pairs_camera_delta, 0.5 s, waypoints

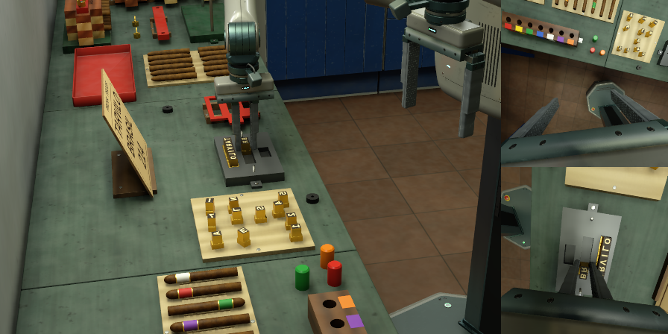R -11 -54 1949, 3 88 48, -99 10 -13, 25. L 310 -88 1392, 3 88 48, -51 -40 76, 128. Base. Camera 921, -3 -88 -48

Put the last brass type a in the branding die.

R: position x=-1 y=-13 z=-7 grip=+1 | L: position x=+0 y=+0 z=+0 | base forward=+0 left=+0 turn_left=+0.0
